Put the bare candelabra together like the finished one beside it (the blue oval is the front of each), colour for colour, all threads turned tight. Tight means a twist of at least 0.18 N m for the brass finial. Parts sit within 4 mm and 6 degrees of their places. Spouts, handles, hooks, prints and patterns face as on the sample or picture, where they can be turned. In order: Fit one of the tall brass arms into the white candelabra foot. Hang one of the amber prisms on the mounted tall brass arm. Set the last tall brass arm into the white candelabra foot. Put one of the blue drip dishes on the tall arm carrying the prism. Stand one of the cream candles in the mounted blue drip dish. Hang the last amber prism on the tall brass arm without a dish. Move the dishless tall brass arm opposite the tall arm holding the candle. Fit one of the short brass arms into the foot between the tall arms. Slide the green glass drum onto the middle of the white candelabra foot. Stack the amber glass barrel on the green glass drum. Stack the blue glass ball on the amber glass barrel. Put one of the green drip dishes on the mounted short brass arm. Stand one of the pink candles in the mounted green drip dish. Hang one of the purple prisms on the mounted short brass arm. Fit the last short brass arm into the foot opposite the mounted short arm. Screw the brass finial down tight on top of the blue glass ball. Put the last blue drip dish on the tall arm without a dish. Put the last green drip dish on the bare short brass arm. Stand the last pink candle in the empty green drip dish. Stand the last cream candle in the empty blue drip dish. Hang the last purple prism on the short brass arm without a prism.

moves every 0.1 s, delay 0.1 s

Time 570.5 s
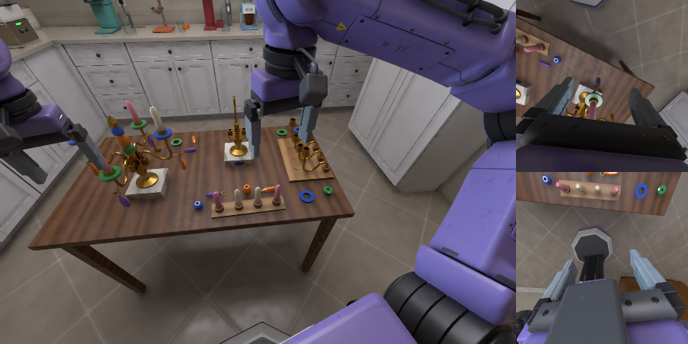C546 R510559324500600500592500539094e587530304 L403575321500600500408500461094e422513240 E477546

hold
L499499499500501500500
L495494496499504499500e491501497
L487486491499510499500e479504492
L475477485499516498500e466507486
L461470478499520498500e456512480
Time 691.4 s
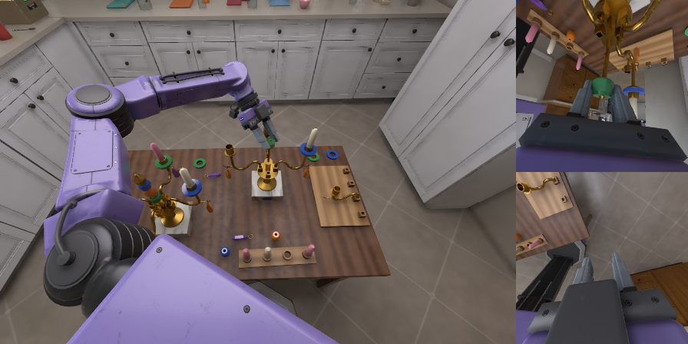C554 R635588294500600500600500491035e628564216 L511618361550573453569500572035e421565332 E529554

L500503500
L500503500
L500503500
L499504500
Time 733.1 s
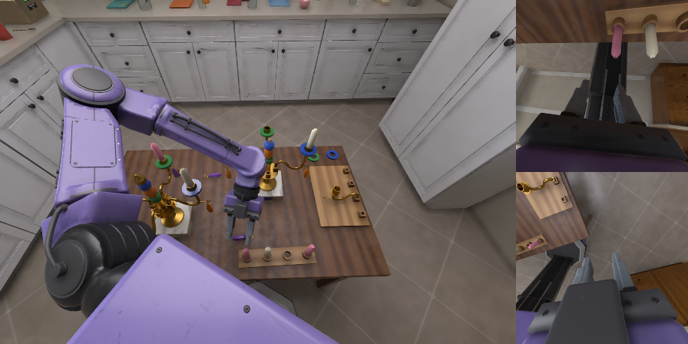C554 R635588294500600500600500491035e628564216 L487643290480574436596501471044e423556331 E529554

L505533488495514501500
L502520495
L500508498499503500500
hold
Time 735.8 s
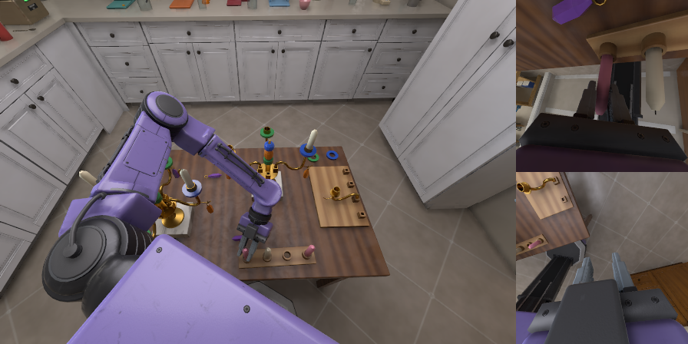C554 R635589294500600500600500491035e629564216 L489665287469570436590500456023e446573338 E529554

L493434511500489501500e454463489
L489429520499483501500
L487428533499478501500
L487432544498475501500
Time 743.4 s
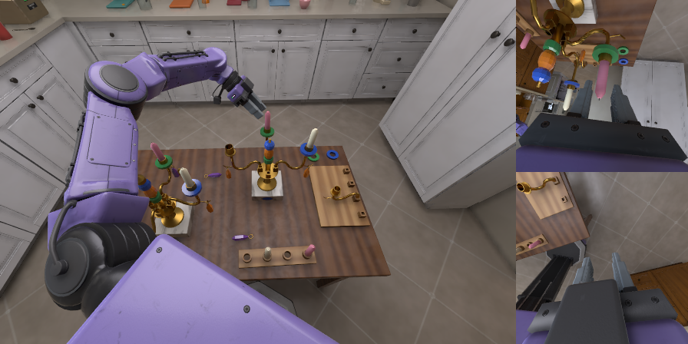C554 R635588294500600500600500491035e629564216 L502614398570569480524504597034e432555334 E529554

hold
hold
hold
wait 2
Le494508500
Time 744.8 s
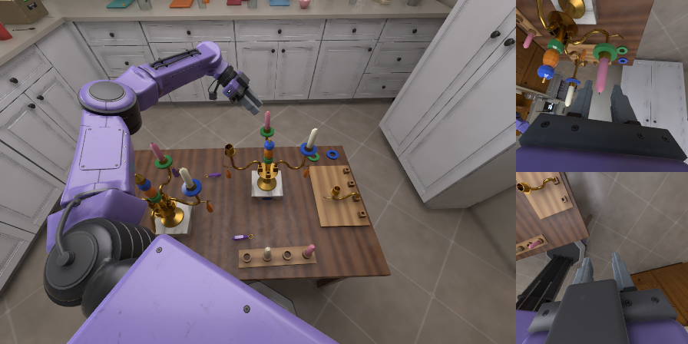C554 R635588294500600500600500491035e628564216 L500611399570569481524504597034e426564334 E529554

L500499500
hold
hold
L498491495502499506500
L496483488503497513503
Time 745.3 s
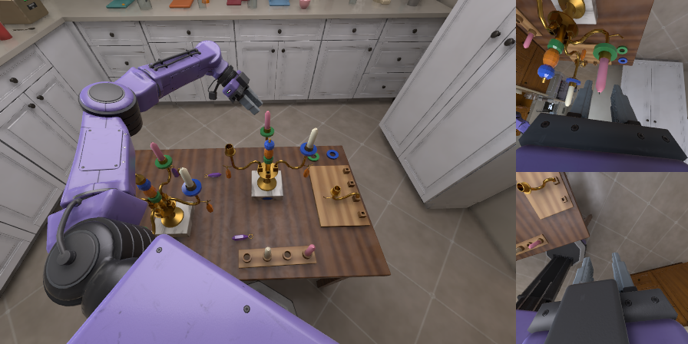C554 R635588294500600500600500491035e628564216 L500611399569569481523504597034e425565334 E529554

L493482473505496522500
L490488457506494529500
L488498441506494533500e474469480
L486506431506493535500e479472481
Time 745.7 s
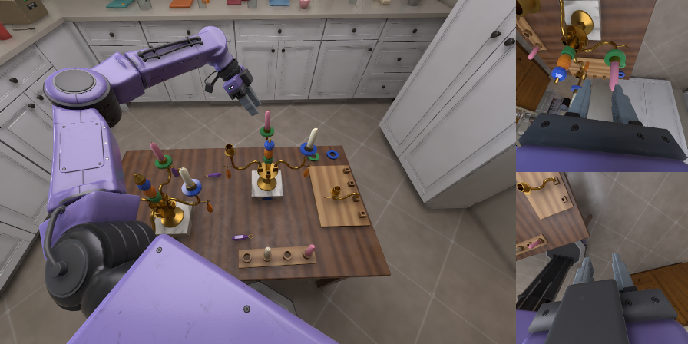C554 R635588294500600500600500491035e628564216 L498606389550586488517504598037e420556330 E529554

L485514425505494535500e487473483
L484520423505494535500e497473487
L484524422503494534500e508472491
L484528422503494533500e519470495
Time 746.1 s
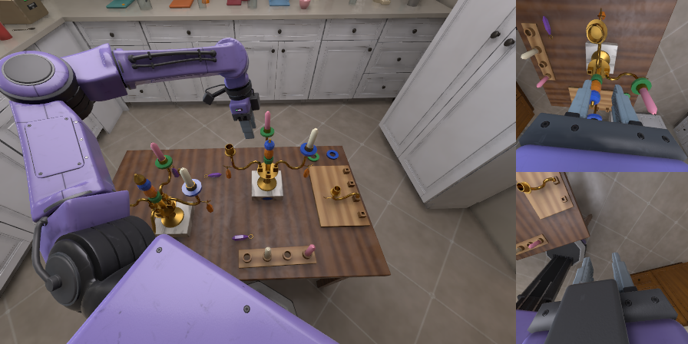C554 R635588294500600500600500491035e629564216 L493611364513599496508503600037e414547324 E529554

L484532424502494532500e533469499
L485537426501494531500e547470503
L485542429500494530500e561475507
L486547433500495530500e574484510
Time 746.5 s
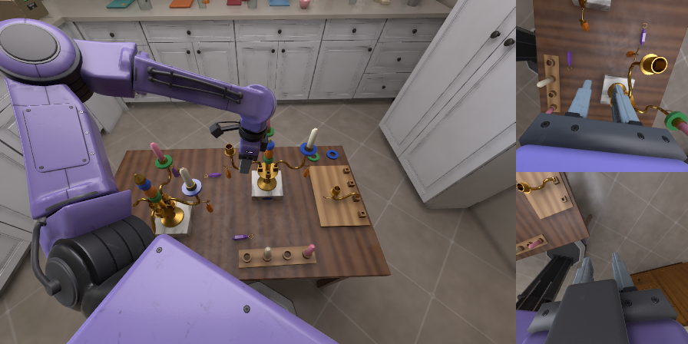C554 R635588294500600500600500491035e629564216 L488622339477597499500501600037e423537323 E529554

L487553438499495529500e583498512
L488558444499495527500e589515512
L490563452499495525500e588533512
L492567460499496522500e582549510
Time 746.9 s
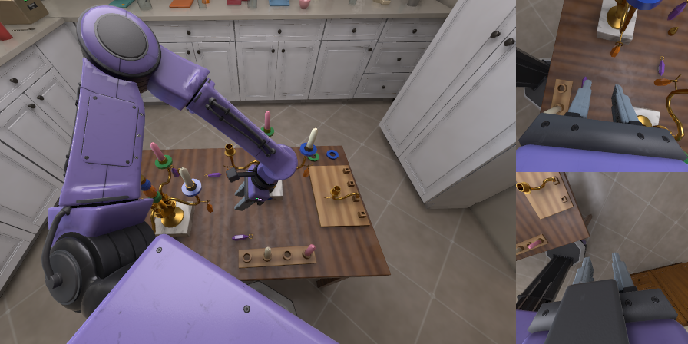C554 R635588294500600500600500491035e628564216 L484640318446584496494501600037e450534327 E529554

L494570470499496519500e571560506
L495568479499497515500e557566502
L496558487499498511500e540557499
L498544493499499507500e523543499
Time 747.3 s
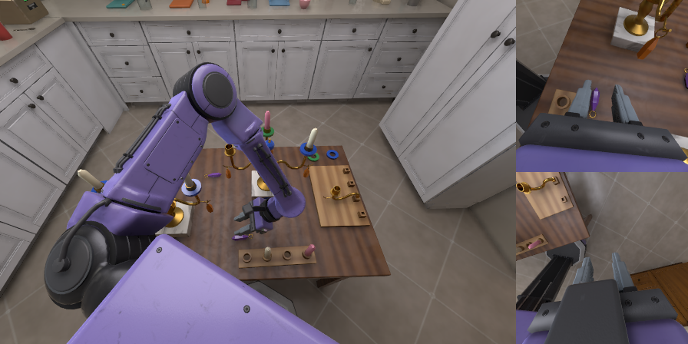C554 R635588294500600500600500491035e628564216 L482663308428569492489500599037e476553330 E529554

L499527497
hold
hold
hold
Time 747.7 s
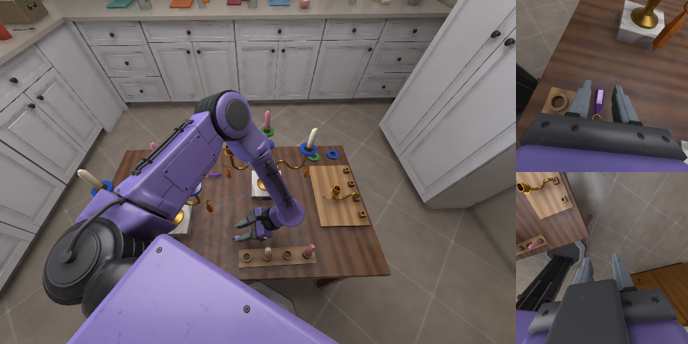C554 R635588294500600500600500491035e628564216 L482672307425566491488500599037e482565329 E529554

hold
L499513501
L498526501
L497532501
L498528501
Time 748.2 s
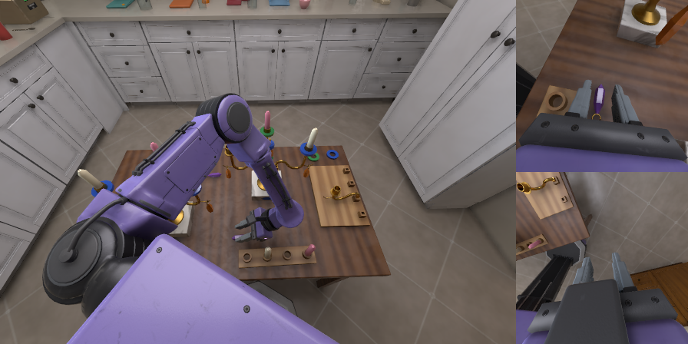C554 R635588294500600500600500491035e628564216 L481676307425566491488500599037e483568329 E529554

L499518500
L500509500
hold
hold
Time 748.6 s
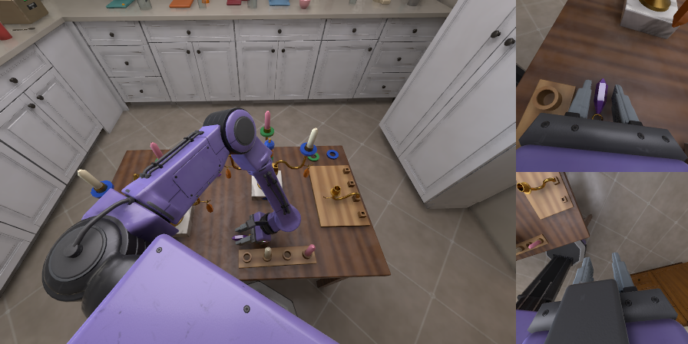C554 R635588294500600500600500491035e628564216 L481683307425566491488500599037e485574328 E529554

L500500500
L500500500500500500463
hold
hold
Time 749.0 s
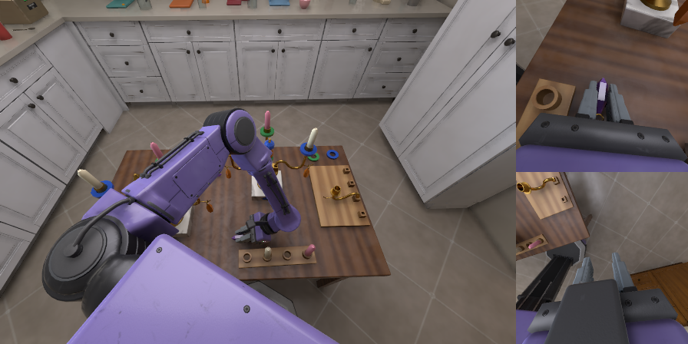C554 R635588294500600500600500491035e628564216 L481684307426566491488500599020e485574328 E529554

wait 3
L500486500e496489502
L500470500e493475503
L500448500e486456504
L499434500e482444501
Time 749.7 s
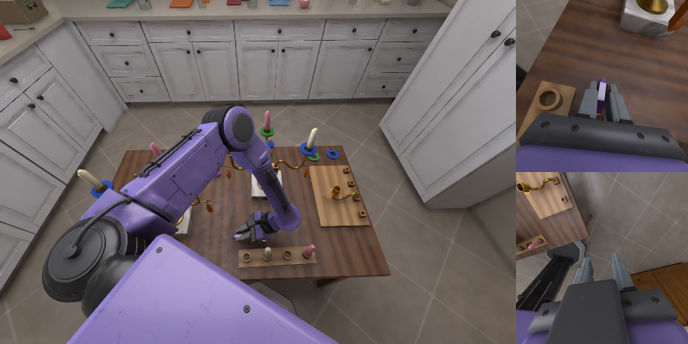C554 R635588294500600500600500491035e628564216 L481680307426566491489500599020e483570329 E529554

L497425502e477437497
L496423502e475436492
L495433503e476446490
L495449502e480459490
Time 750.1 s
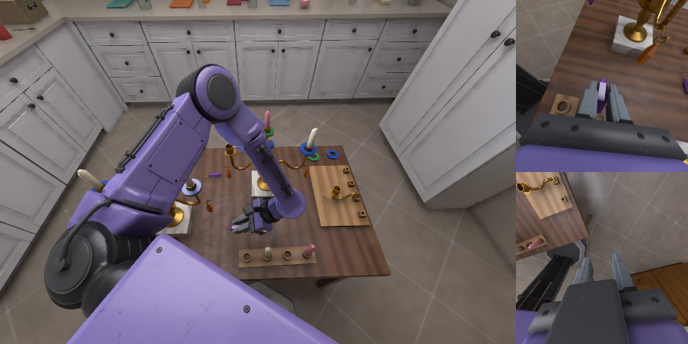C554 R635588294500600500600500491035e628564216 L481656308426567492489500599020e476550329 E529554

L496470502e488477493
L498485501
hold
L500499500
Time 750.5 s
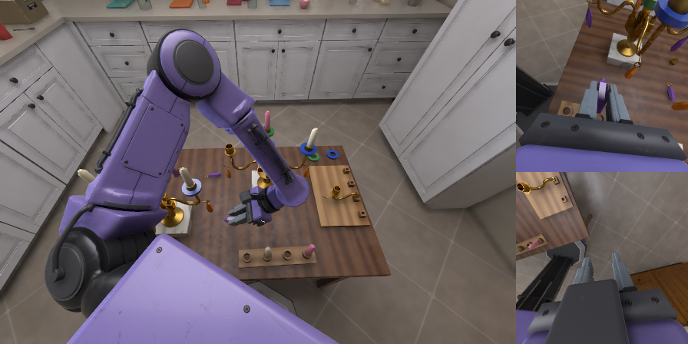C554 R635588294500600500600500491035e629564216 L479643308426566491488500599020e471540326 E529554

hold
hold
B502500496
B508500483
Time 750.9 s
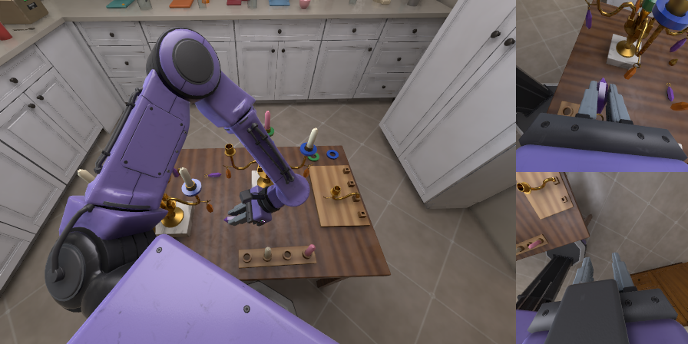C554 R635588294500600500600500491035e628564216 L479643308425566491488500599020e471540326 E529554

B517499466
R503501500 L503500501 B525499450
B530498440
R503502500 B533498434
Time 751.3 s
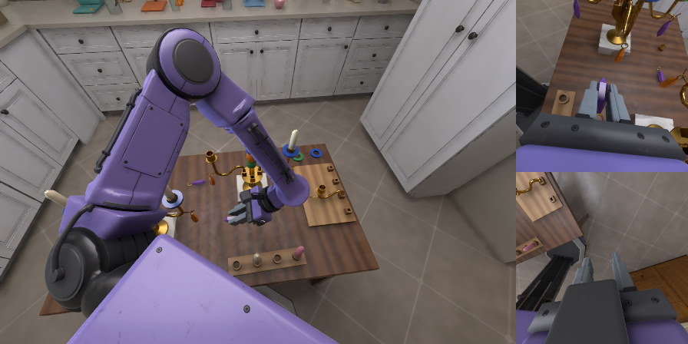C554 R635588294500600500600500491035e628564218 L480643308426566491488500599020e468540324 E529554

B533498434
B530498441
B524499452
B516499467
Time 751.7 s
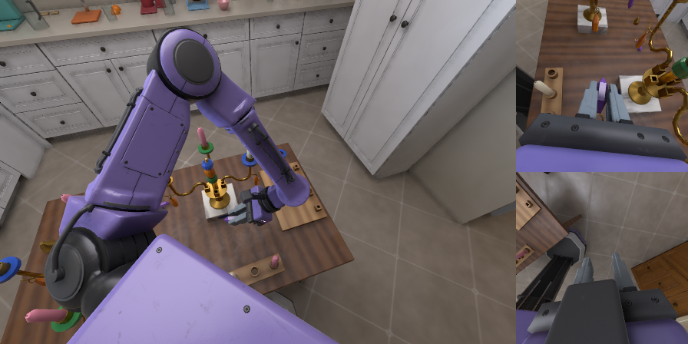C554 R635588293500600500600500491035e628564217 L479643308425566491488500599020e468540324 E529554

B508500484
R497498500 L497500499
hold
hold
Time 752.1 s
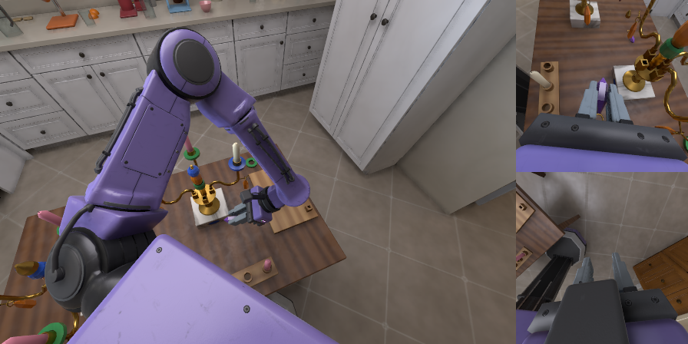C554 R635588294500600500600500491035e628564216 L479643308425566491488500599020e471540326 E529554

hold
hold
hold
hold
